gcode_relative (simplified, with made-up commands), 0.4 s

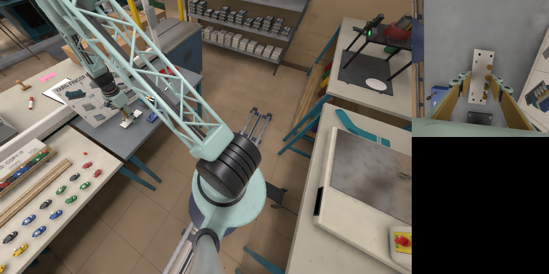R 812 -121 850, 0 0 -100, 100 0 0, 55. Base. Camera 15 152 1653, 26 -44 -86, -86 -51 0

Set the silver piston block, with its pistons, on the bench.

G91 G1 X-0.1 Y0.1 Z-3.0 A0.0 B0.0 C0.0 S77.8
